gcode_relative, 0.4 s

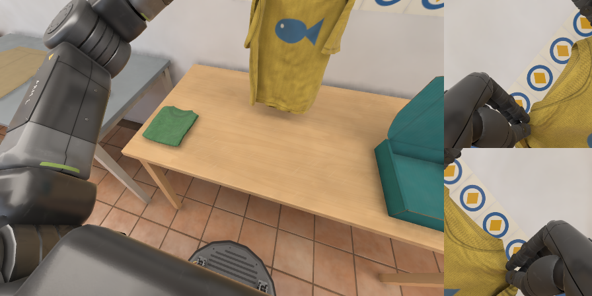R 701 -87 477, 61 0 -79, 75 31 58, 0, tips 16 39 125, 22 51 126, 2 49 126, -13 47 121, -28 49 110. L 701 98 477, 62 1 -79, -75 31 -58, 0, tips 16 -37 125, 22 -51 126, 6 -48 126, -13 -47 122, -28 -49 109. Base. Head 18 51. Camera 89 24 566, 56 20 -80, 32 -95 -2

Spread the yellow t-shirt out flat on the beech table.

T1 G91 G1 X46.1 Y-4.3 Z-8.8 A0.6 B-3.0 C-0.7 S0.2
T2 G91 G1 X46.0 Y-4.5 Z-8.0 A-0.6 B-3.1 C0.8 S0.2
